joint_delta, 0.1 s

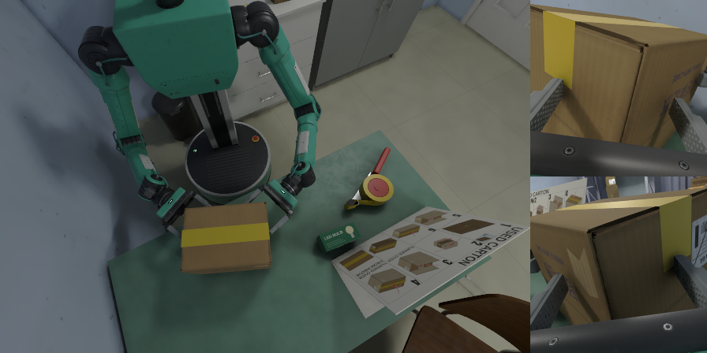R joints 8 17 -19 115 -126 29 -30, 607 -72 920, 74 68 0, 68 -74 0, 110. L joints 15 26 -17 104 -84 40 -59, 629 122 914, 53 -85 -1, -85 -53 0, 110. Torso joints 598. Base. Camera 831 119 1658, -41 6 -91, 21 98 -3

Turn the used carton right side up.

R506490493493494500499500 L504495490501491496506500 B500500500
